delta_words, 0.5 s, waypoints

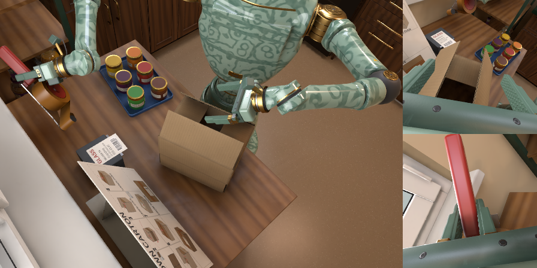R -488 814 665, -95 27 -13, 6 61 79, 22. L 109 723 536, -80 54 26, 30 -1 95, 110. Base. Camera 1054, 8 86 51, 100 -9 0

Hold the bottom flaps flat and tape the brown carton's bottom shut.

R right 78 up 103 near 110 tipnear 14 ccw 34 tipleft 27 close 22 L right 0 tipaway 0 B500500500
